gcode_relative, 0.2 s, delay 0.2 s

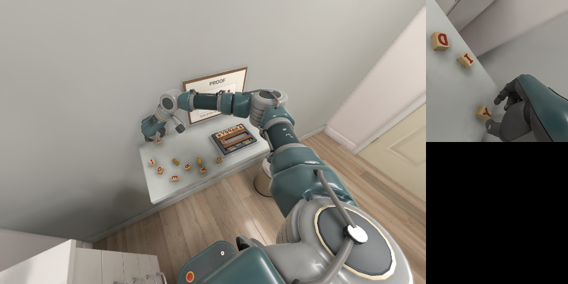R 625 -26 895, 34 0 -94, -4 100 -1, 17, tips 15 24 124, 15 69 125, 7 44 74, -10 40 66, -21 39 59. Camera 122 -41 1381, 56 -31 -77, -49 -87 0

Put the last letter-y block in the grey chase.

G91 G1 X2.6 Y-0.4 Z-3.0 A0.1 B-0.3 C-0.2 S16.4
M100 (thumb) -0.3 1.5 -0.5
M100 (index) 0.1 -1.9 -0.4
